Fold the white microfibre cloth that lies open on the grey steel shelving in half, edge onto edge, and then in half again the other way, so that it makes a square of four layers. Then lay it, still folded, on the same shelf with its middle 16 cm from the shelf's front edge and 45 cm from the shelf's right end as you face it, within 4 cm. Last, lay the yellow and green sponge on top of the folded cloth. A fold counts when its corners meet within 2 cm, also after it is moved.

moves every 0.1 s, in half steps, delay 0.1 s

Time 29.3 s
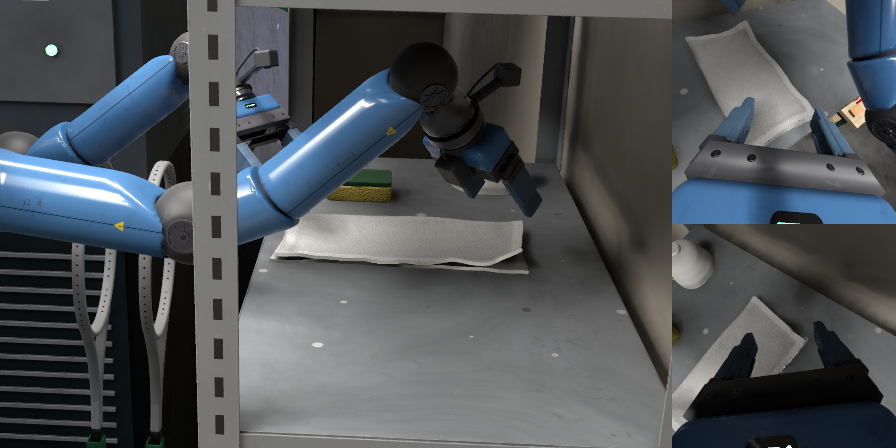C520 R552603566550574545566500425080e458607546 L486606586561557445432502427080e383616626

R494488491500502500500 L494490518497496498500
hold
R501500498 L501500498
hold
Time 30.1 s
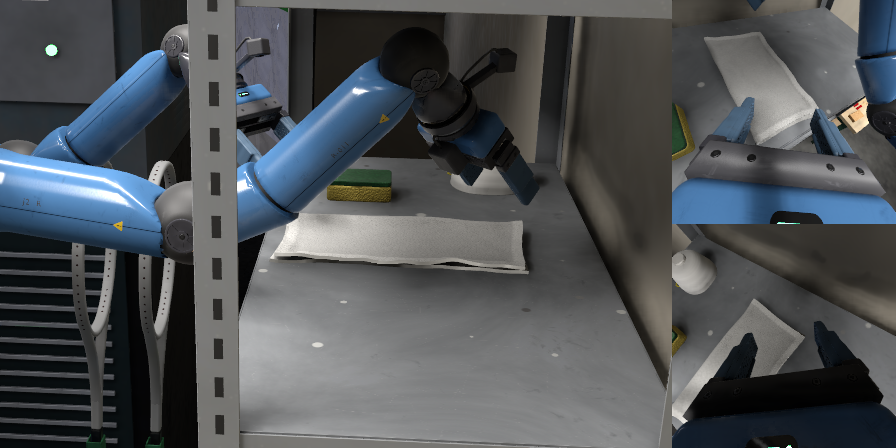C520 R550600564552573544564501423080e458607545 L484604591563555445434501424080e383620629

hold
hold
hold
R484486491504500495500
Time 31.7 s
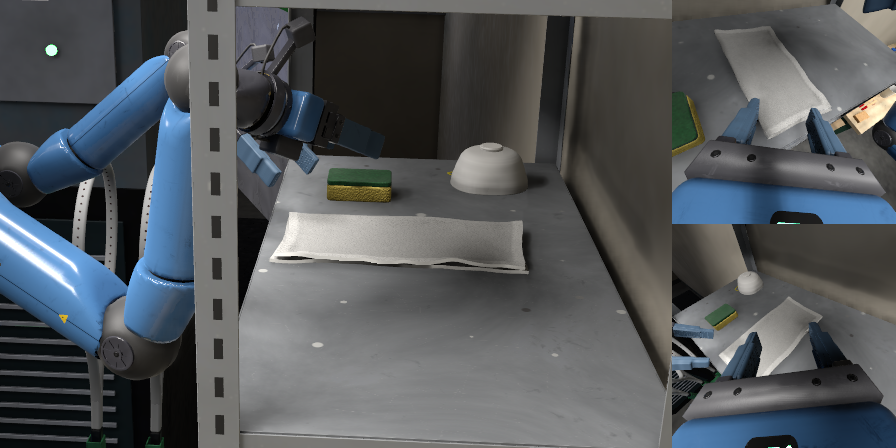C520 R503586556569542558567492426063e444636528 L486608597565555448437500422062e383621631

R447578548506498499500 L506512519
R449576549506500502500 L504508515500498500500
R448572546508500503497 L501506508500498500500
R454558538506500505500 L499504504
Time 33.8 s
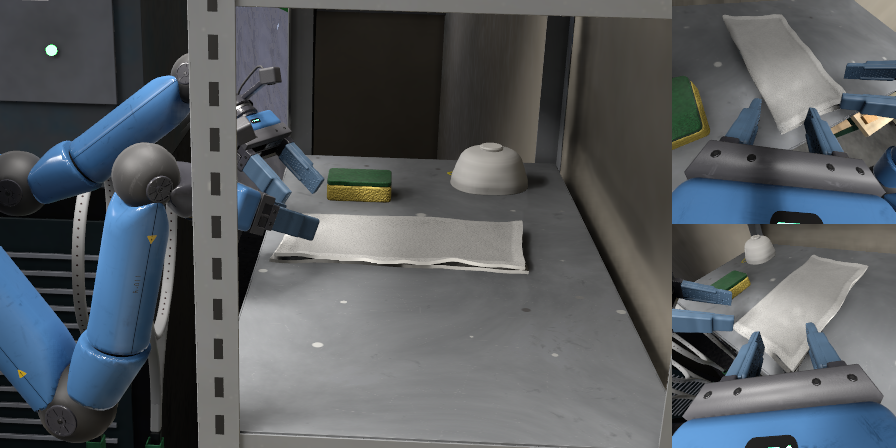C520 R488617572571543556562499421053e421667545 L489617601566556450440500420061e381625633

R504518501498506503500 L501520498
R501516498498506503500 L500514497
R498514499498504503490 L500512497500500500493
R500508500 L498508499
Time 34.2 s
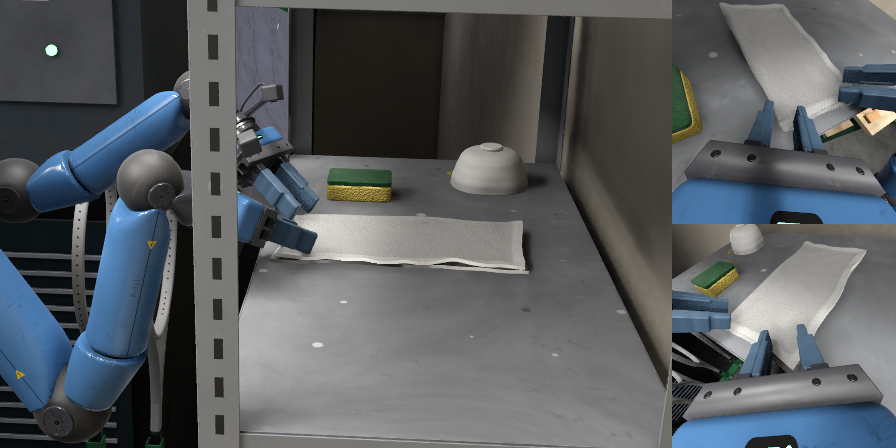C520 R489622572573547550557500418037e418669548 L489622601566556450440500420030e380628633

R500504500499500502492 L499504502502498501492
R498504503 L498504499
R496502505502502501490 L500504497500500500494
R497502508 L498504496
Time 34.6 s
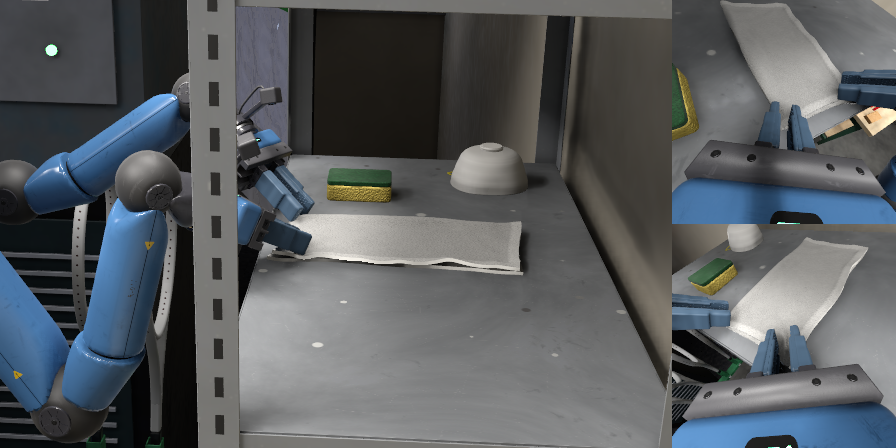C520 R488623573573548549556499417019e418669548 L489623600567556451440500420016e380628632

R497504508499500502495 L497502498502500501495
R495504506499498502495 L496502495500500503495
R495502506499500502500 L496504495
R495502506 L496504495
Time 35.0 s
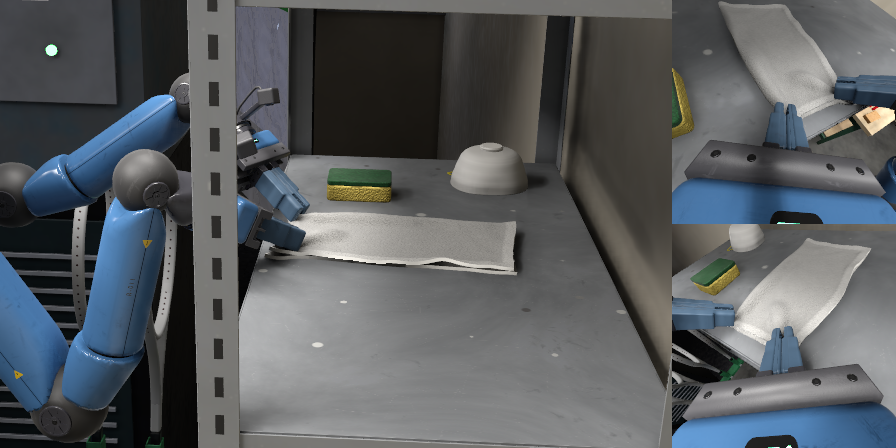C520 R487623574573547550556500417004e417670549 L488623599566556450440500420005e379629632

R496504509 L496502495
R498504506500498500490 L498502496500500500490
hold
R500502500500500503500
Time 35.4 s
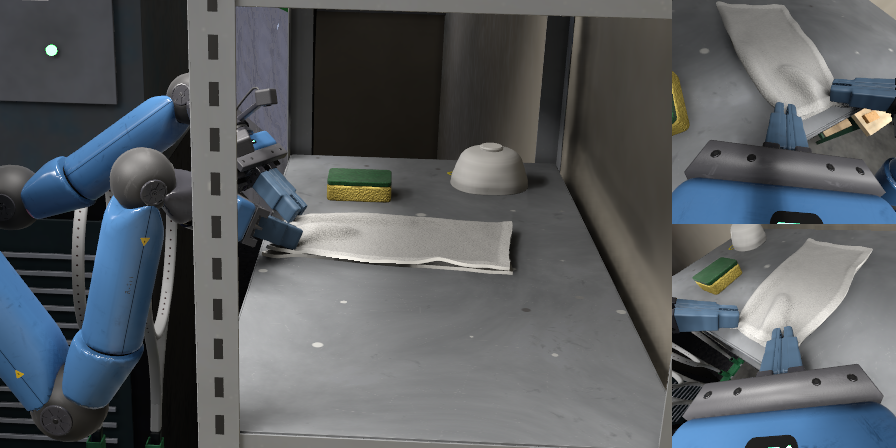C520 R487623575573547549556499417004e417670550 L487623598567556450440500420004e379630631

hold
hold
R497486500504494495500 L499486502
R497468500507490488500 L497470500
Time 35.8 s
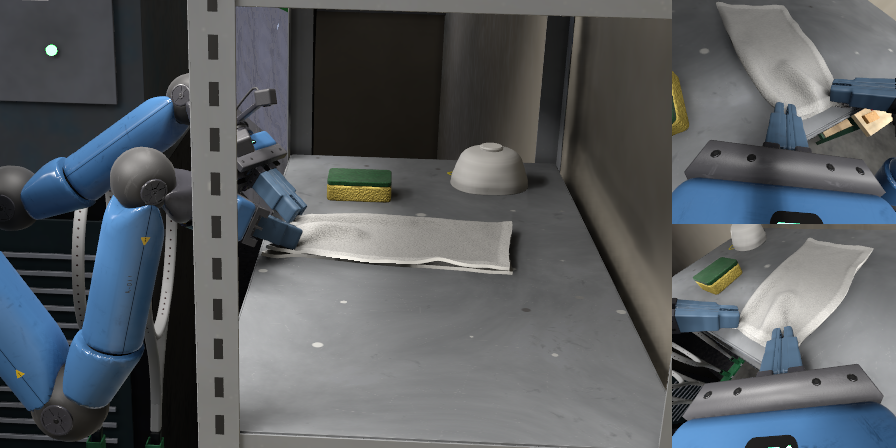C520 R487623575573548549556500417004e417670550 L487623598567556450440500420004e379630631

R496458499511488486500 L497460500
R494460498511488488500 L496460499
R496474499506492492500 L496474499
hold
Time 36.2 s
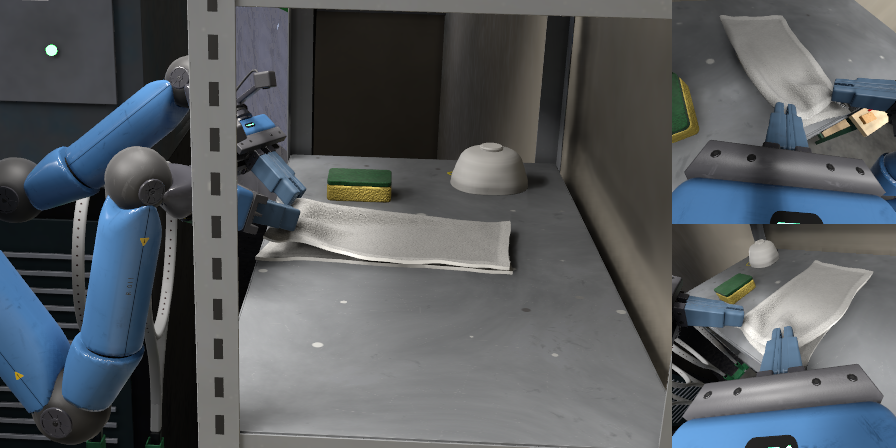C520 R486615575572538558563499422004e419669546 L487616598566556450440500420004e381626631

hold
hold
hold
hold
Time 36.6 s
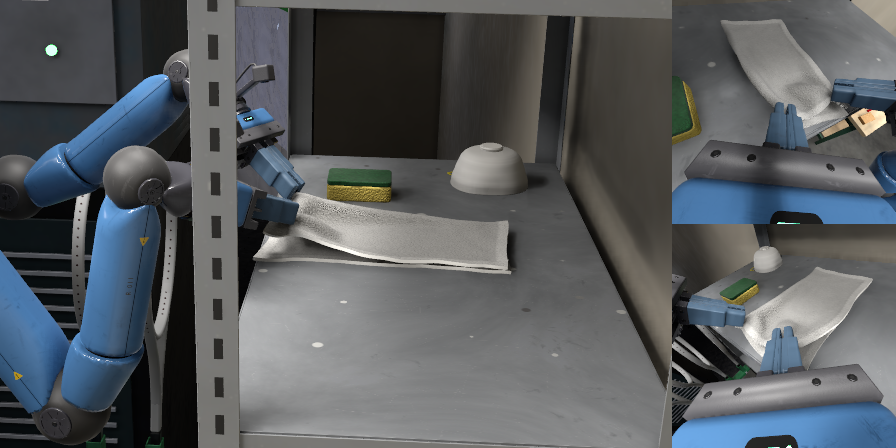C520 R486614575572536559563499423004e419668546 L486614598566556450440500420004e381626631

L500500497
hold
hold
hold
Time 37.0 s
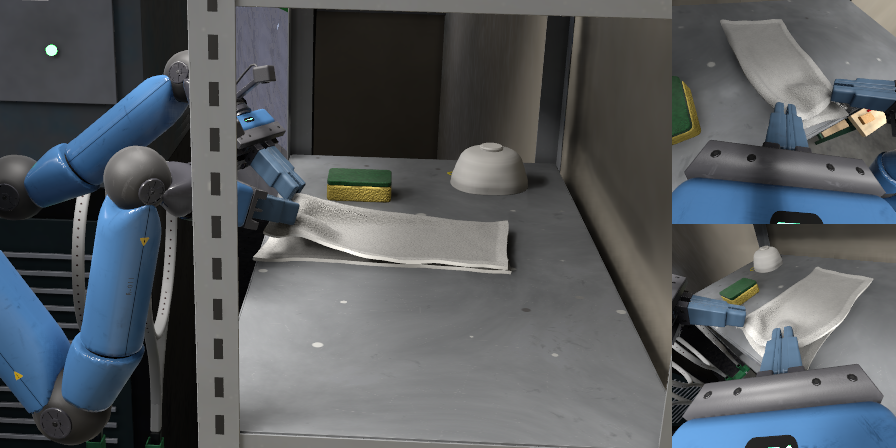C520 R486614575572536559563499423004e419668546 L486615598566556450440500420004e381626631

R502516501496504505500 L502514501
R503534500494508511500 L502530501
R503538500493510512500 L502536501
R502534501492510511510 L502530501
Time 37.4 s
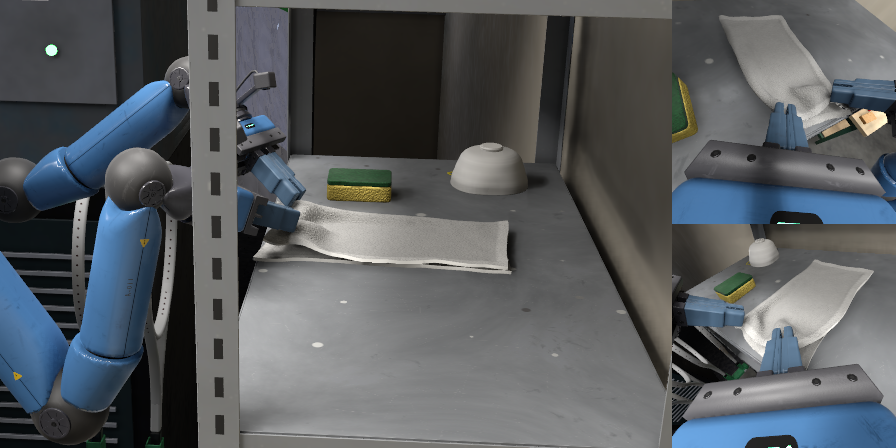C520 R486619575573541555560500420004e417670548 L487619598566556450440500420004e380629631

R502522501494504508506 L500520500
R500508500498500503514
R501502496 L500500500
R505500494500500500524 L500500500
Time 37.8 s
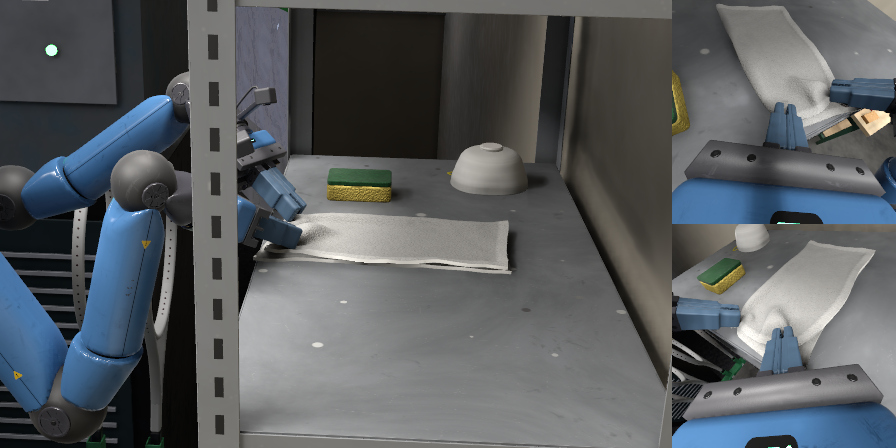C520 R486622576572546551558500419004e417670549 L487622598566556450440500420004e379630631

R506500492
R506502492500500500527
R506502492
R506500492
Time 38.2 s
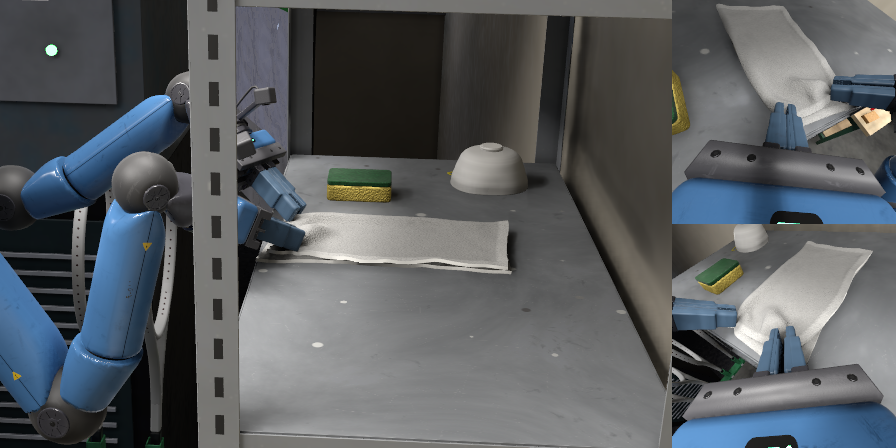C520 R487622574572546552558500419009e417670548 L487622598566556450440500420004e379630631

R507500490
R506498492500500500518
R504486495501498498500
R500472497504494495507
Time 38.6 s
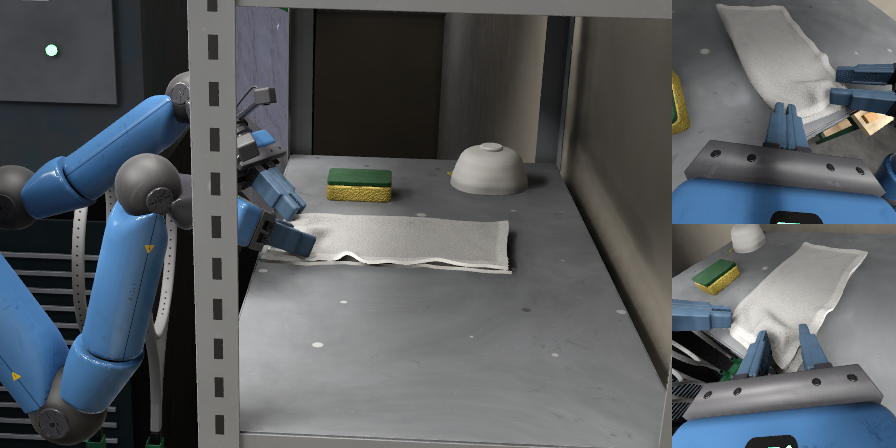C520 R488622572572546552558500419043e418669547 L487622598566556450440500420004e379630631

R497466498504492495500
R497468498504494495500
R497480498502496497500
R498492499
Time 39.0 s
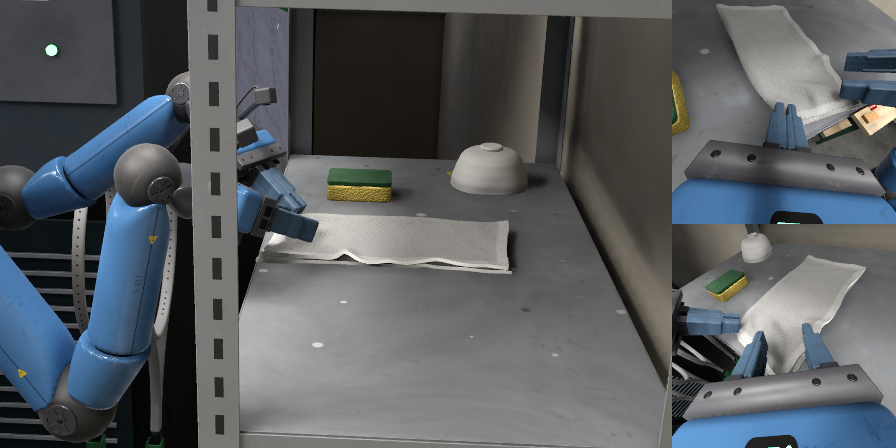C520 R488615572571542556562500422050e422666544 L487622598566556450440500420004e379630631

R500498500
hold
R499502502500500500497
R494516508500502500500
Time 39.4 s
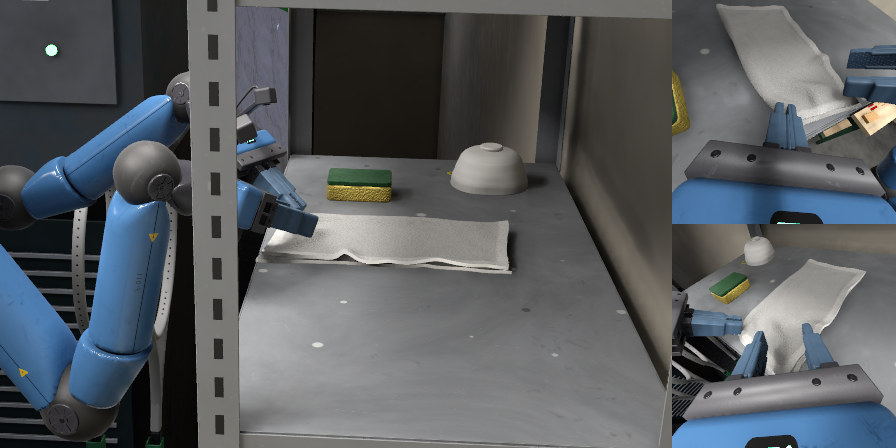C520 R488615572571542557562500422050e422666544 L487622598566556450440500420004e379630631

R492528514499502502500
R493528512499502502500
R497522508499504502500
R499518502499504502500
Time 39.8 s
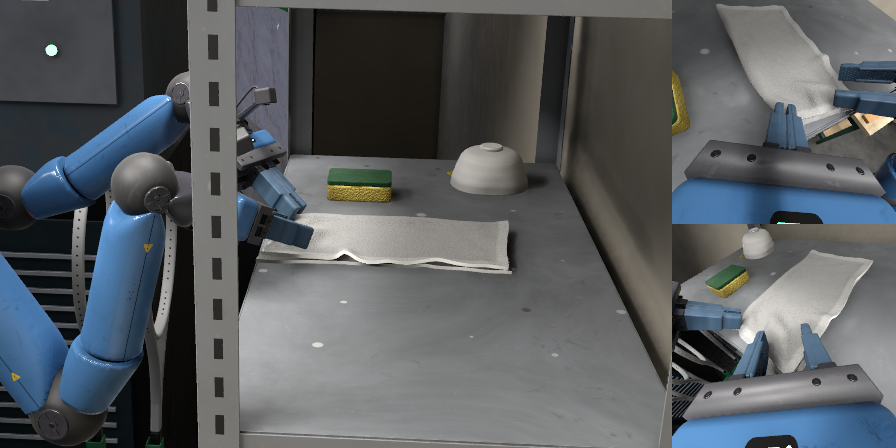C520 R487620574571543555561500421047e417669547 L487622598566556450440500420004e379630631

R500518500499502502500
R500510500499502502497
hold
hold
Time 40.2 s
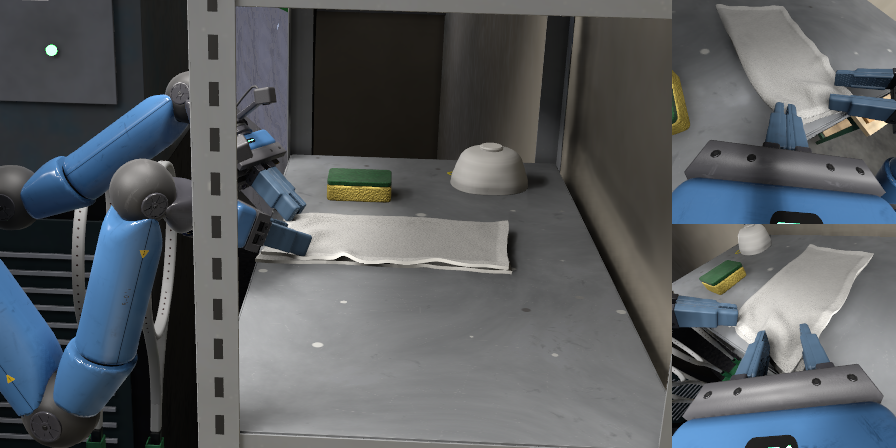C520 R487623574572544553559500420044e415671548 L487622598566556450440500420004e379630631

hold
R500504500499498502492
R500504500499498502490
R500506503499500502490
R498506506500500503490
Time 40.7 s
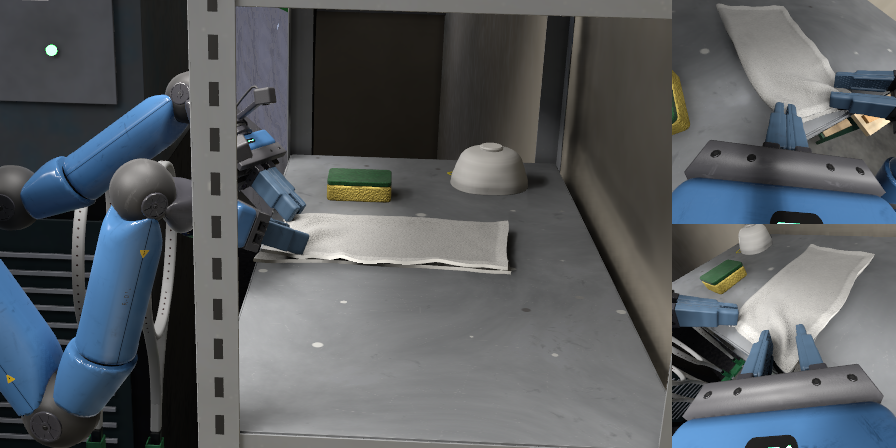C520 R487623574572544554560500420034e415671548 L487622598566556450440500420004e379630631

R495504506500500503490
R495504506499500502490
R497506508499500502492
R497506508499500502492
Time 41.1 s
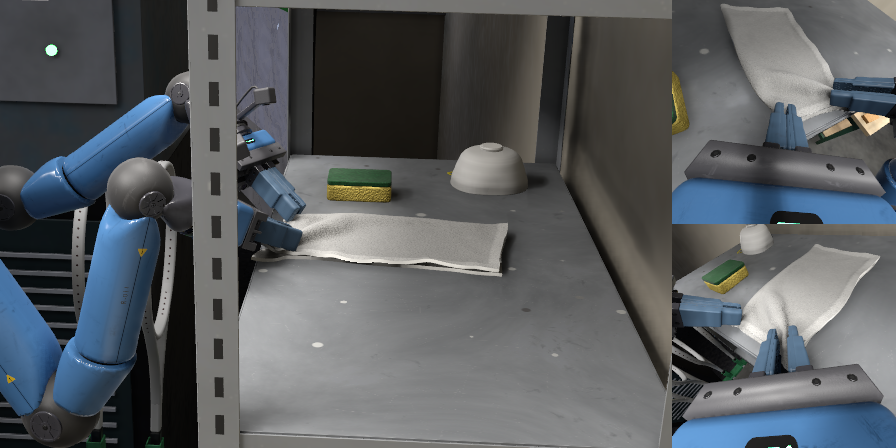C520 R486623575572544554560500420015e415671549 L487622598566556450440500420004e379630631

R495504506499500502495
R494504508
R496506509
R497506508
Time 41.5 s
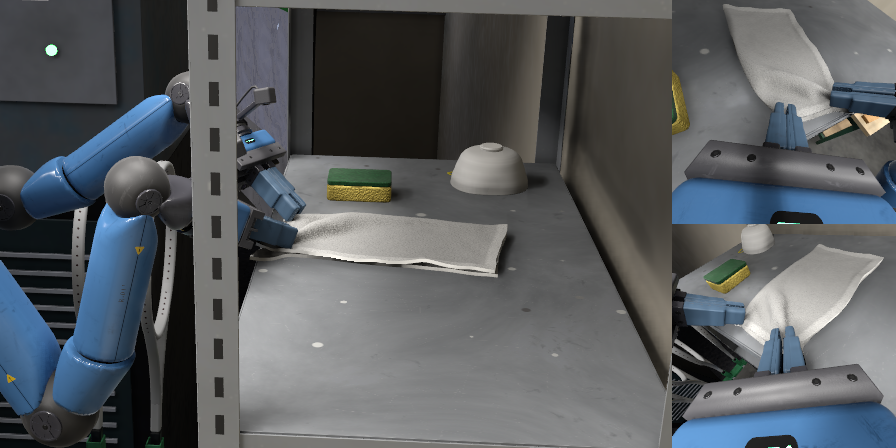C520 R485623577573544553559499420007e414672550 L487622598566556450440500420004e379630631

R498504506
R499504504500498503500
hold
hold
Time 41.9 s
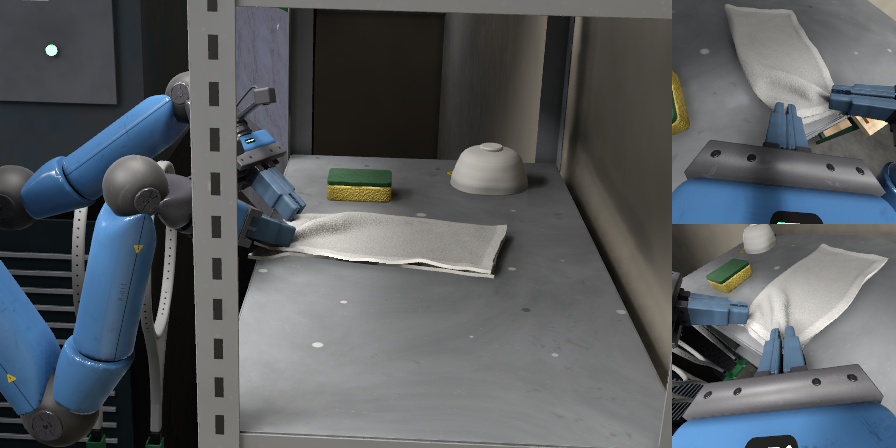C520 R484623578572544554560500420007e414672550 L487622598566556450440500420004e379630631

R497480500504494495500 L498478499
R497456500508490489500 L496456499
R496444499511490486500 L494448498
R494444498509490484500 L494452498
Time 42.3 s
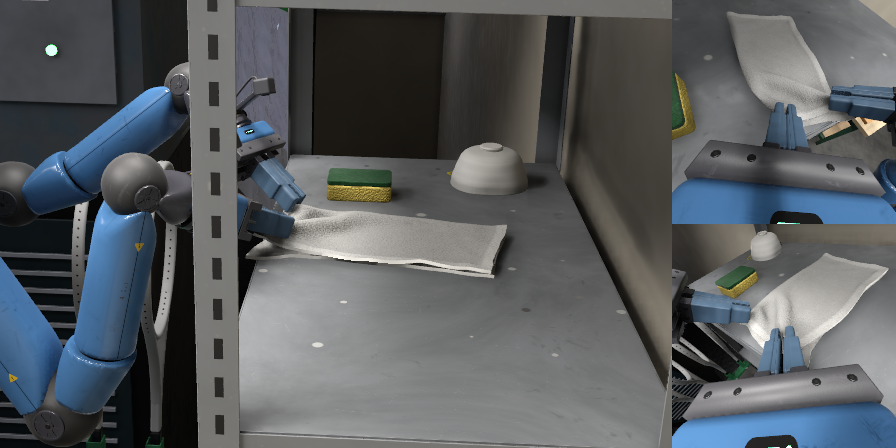C520 R484618578572539558563500422007e416671548 L486618598567556450440500420004e380628631

R494464498506494489500 L494470498
L497490500
hold
R500500503
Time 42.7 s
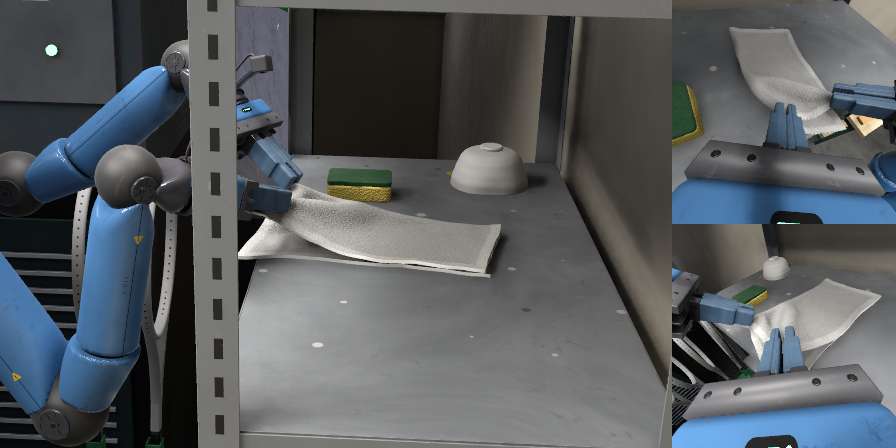C520 R483610577572531562566498425007e418669546 L486611598566556450440500420004e381624631

hold
hold
L498500499
hold
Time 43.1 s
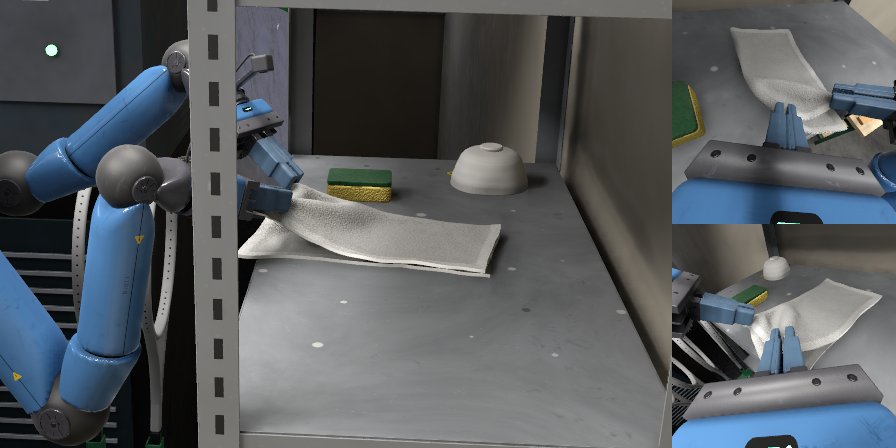C520 R483610578572531562566498425007e418669546 L486611598566556450440500420004e381624631

R496510499499500502500 L493508500
R489528502495500506500 L484524501
R486538502492502511500 L482536501
R486538502492502511500 L482536501502502501500
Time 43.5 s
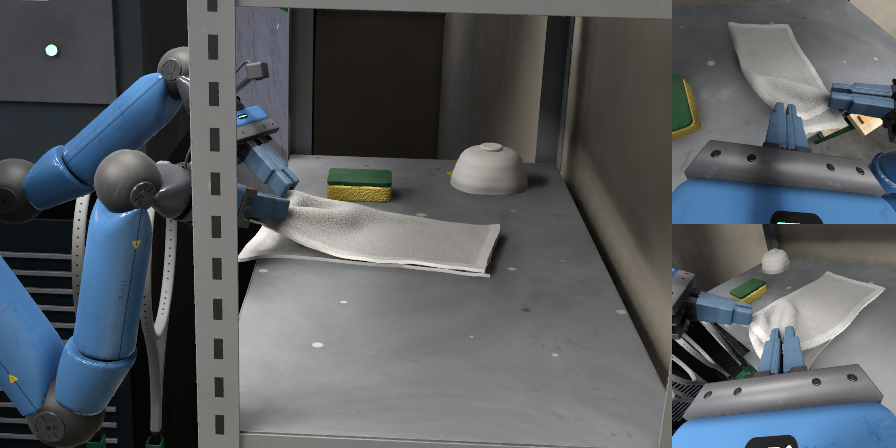C520 R482615578571535561566499425007e417670546 L484615598566556450440500420004e380627631

R489534502493502512500 L486532502
R494530501494502511500 L492526501500500500500
R498522499495502506505 L498518499498498499500
R500510500 L498508499
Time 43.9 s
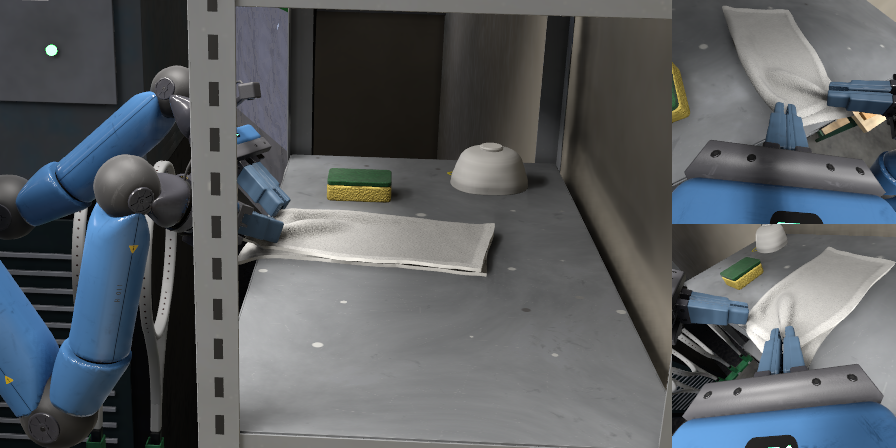C520 R480622578569544558564500424007e414672548 L481622598567556451440500420004e377635631

R498502499499500502510
R495500494 L496500499
R494500491500500500510 L493500500
R494500488 L491500498
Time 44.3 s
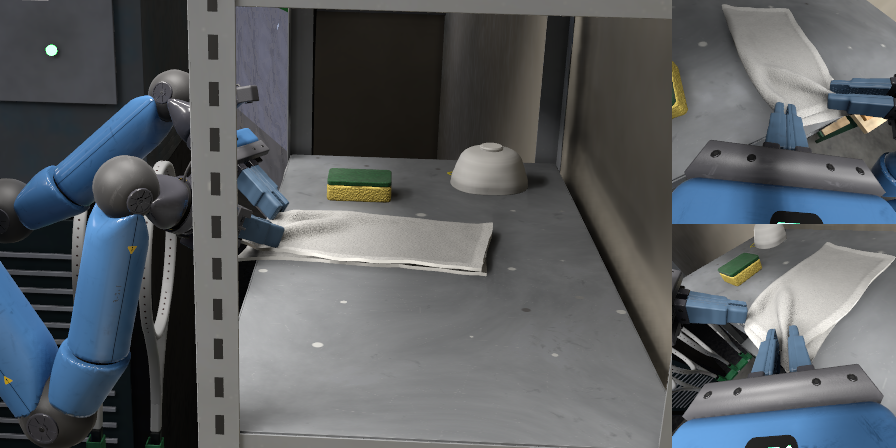C520 R479622577569544558564500424023e414672548 L481622598567556451440500420004e377635631

R494500488500500500509 L491500498
R494500488 L493500500
R493500490500500500509 L492500501
R494500491 L492500501
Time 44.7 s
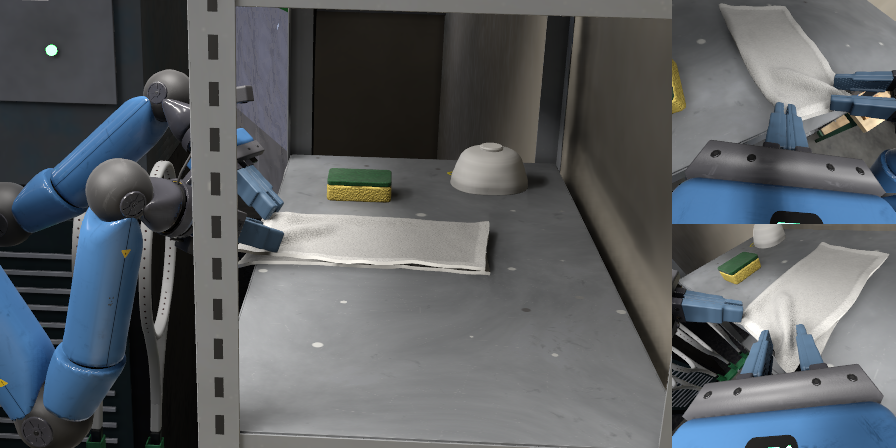C520 R478622575569544558565500424041e413672547 L479622598567556451440500420004e376637631

R494500491 L492500501
R493500490 L492500501
R491490488500496497508
R491470488502490491500 L497498500
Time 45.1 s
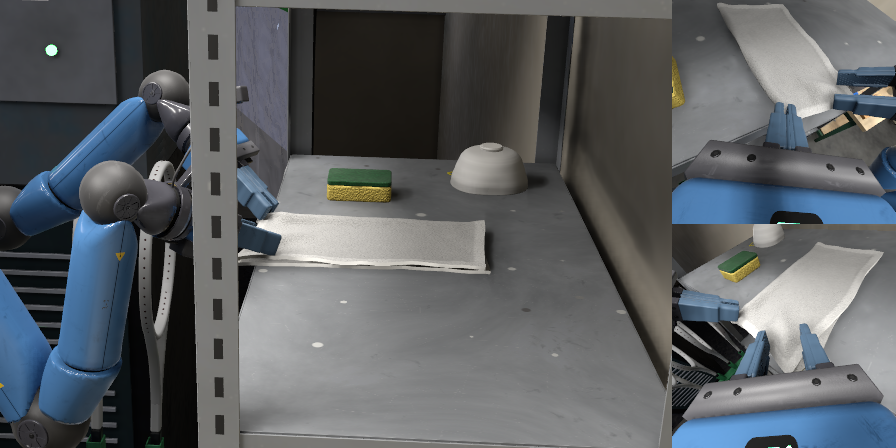C520 R477622573568544558565500424050e412672545 L477622599567556450440500420004e375638631

R492456484502484487508
R493454480502478484500
R495464484501482486500
R498484493500492493500
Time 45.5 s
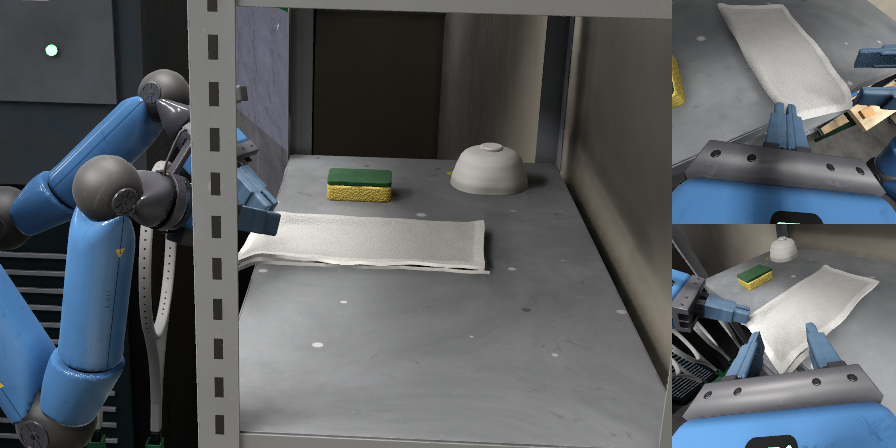C520 R475613569564536568574493434060e416668537 L477622599567556451440500420004e375638631

hold
R499500502
hold
hold
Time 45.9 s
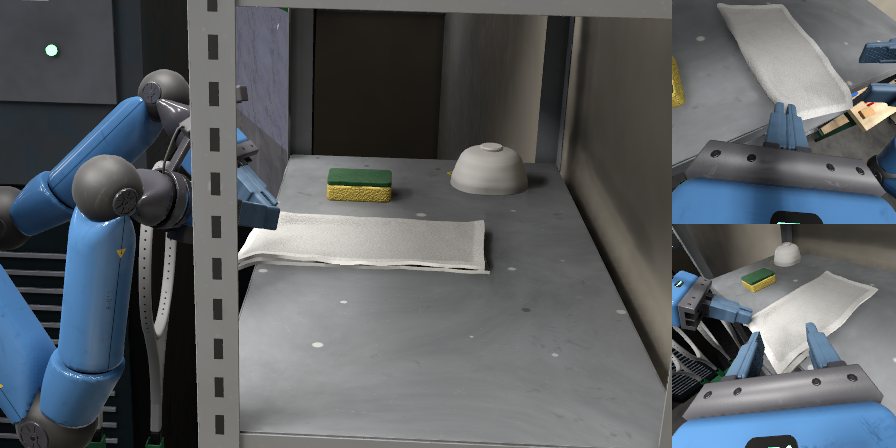C520 R475612569564535569575492434060e416668537 L477622599567556451440500420004e375638631

L498500499
hold
hold
hold
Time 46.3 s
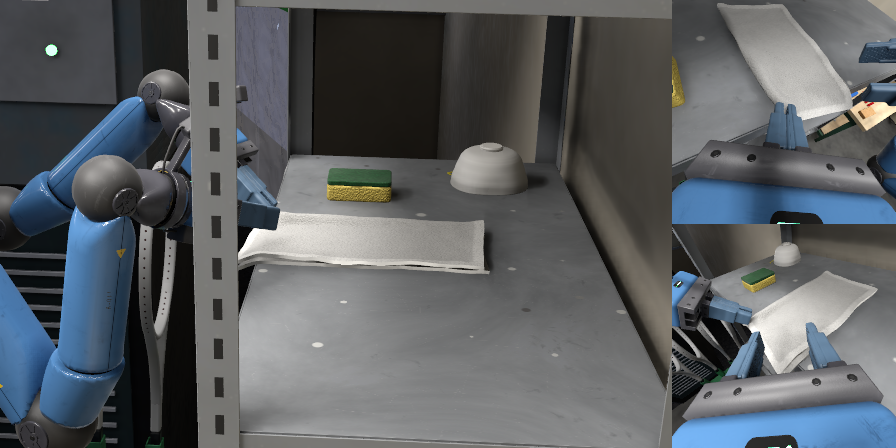C520 R475612569564535569575492434060e416668537 L477622598567556451440500420004e375638631

R496500499498496493500
R491500496493492485500
R487500491489488477500
R484502488486486472500
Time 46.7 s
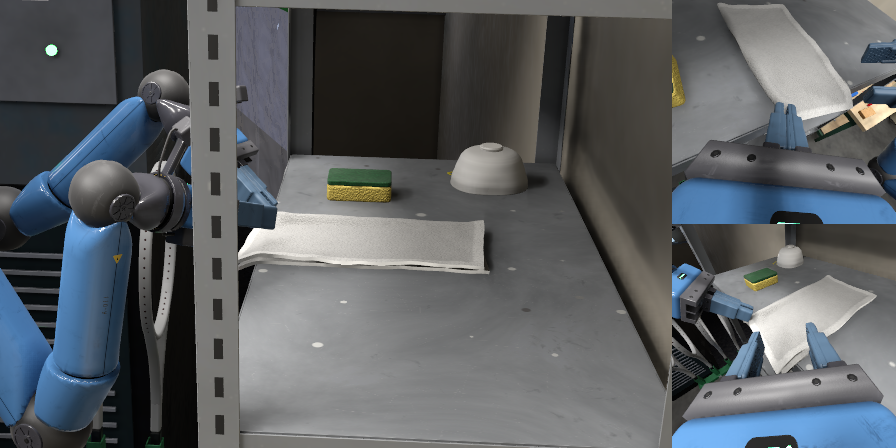C520 R473613568563532570577481439060e414670536 L477622599567556451440500420004e375638631

R481504489485484469500
R481502489485484469497
R483502490485486469500
R484504491485486469500
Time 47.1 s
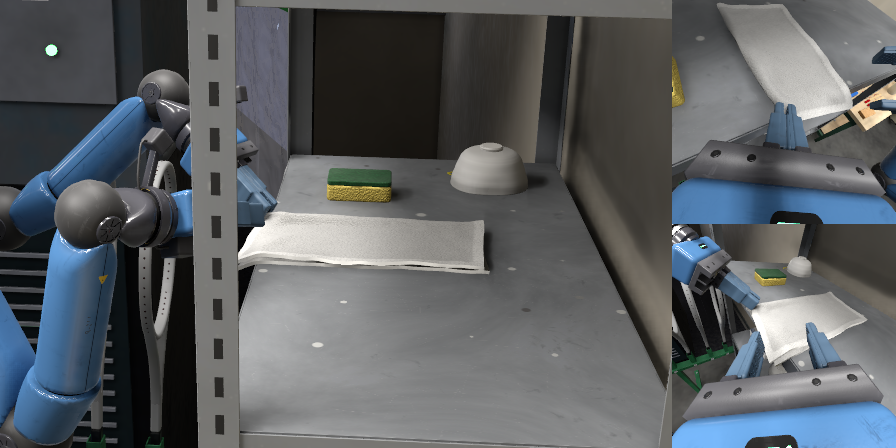C520 R469613565562526574576457452060e408673535 L477622598567556451440500420004e375638631

R484506491485486469500
R487506491487486468500
R487508491487486468500
R488510493485488469500
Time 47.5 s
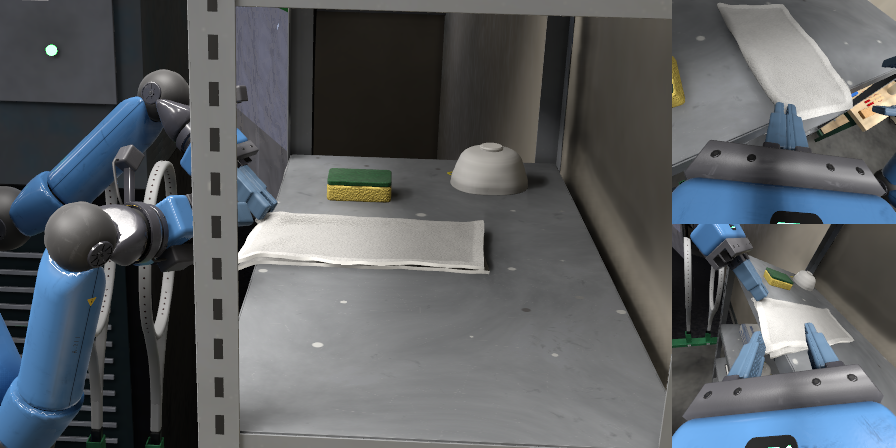C520 R466615563559520578567434466057e402675536 L477622599567556451440500420004e375638631

R489510494484488468500
R491512496484488468500
R492512497484490468500
R494514498485492467500
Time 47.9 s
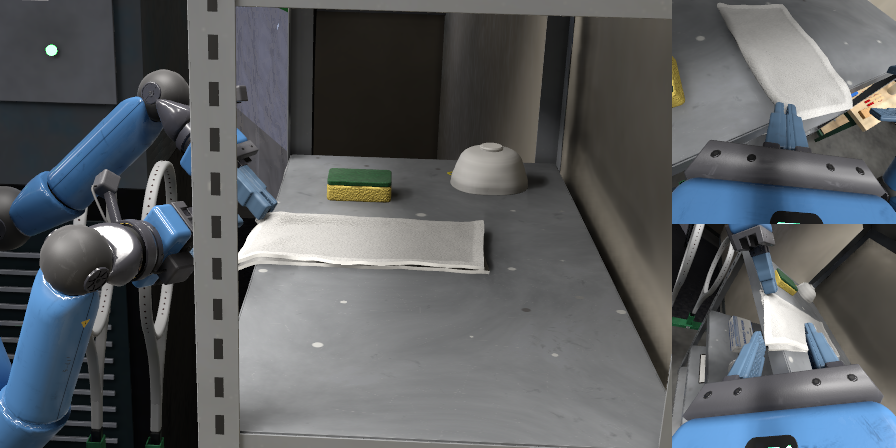C520 R464618562557516581551416480057e397677537 L477622599567556451440500420004e375638631

R496516499485492467500
R497518500484492468500
R499518502484494468500
R500518503484494468500
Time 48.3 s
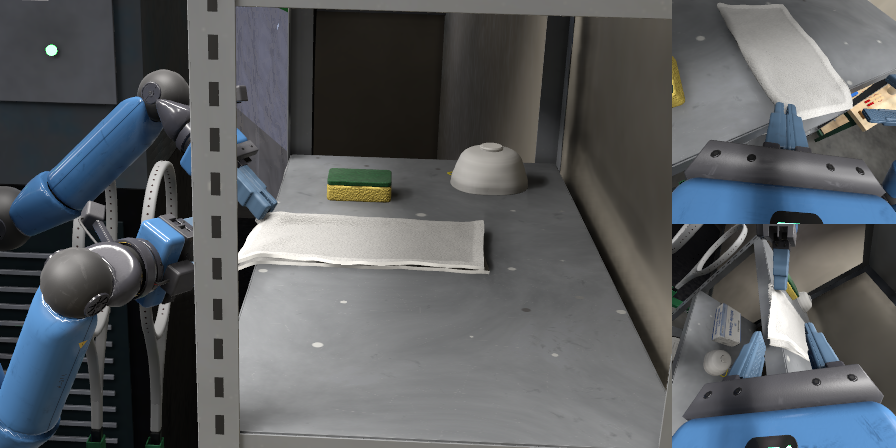C520 R464621562556512582532406492057e393679539 L477622599567556451440500420004e375638631

R504520508484496468500
R507520515485496469500
R512514524489496477500
R517506530495496486500
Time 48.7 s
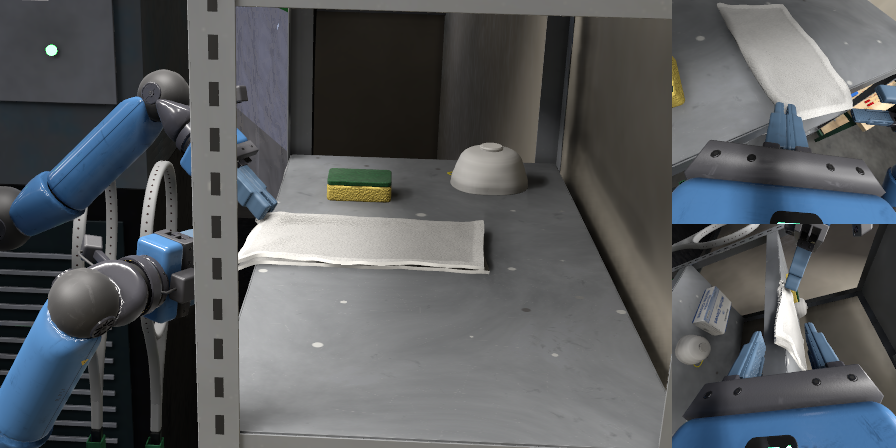C520 R465625565555509583509401504057e389681543 L477622599567556451440500420004e375638631

R520502534499496492500
R521502533500496493500
R515502526499498494500
R511500518
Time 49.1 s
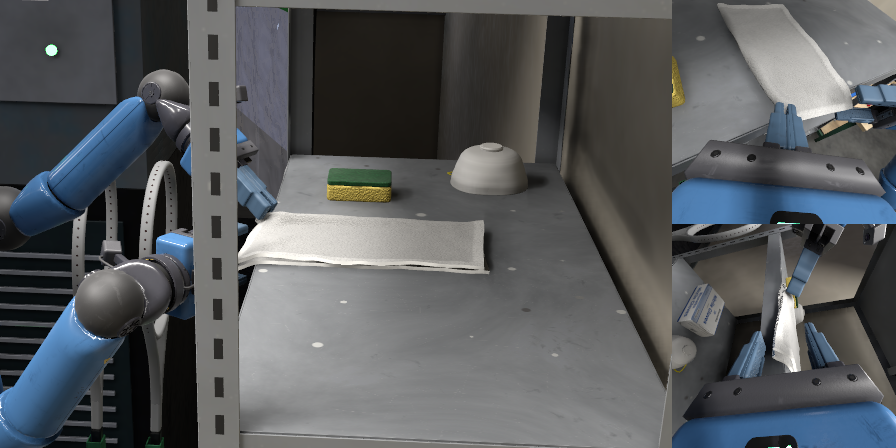C520 R470626572553506584502400506057e390681546 L477622599567556451440500420004e375638631

R506500509501500498500
hold
hold
R498498499
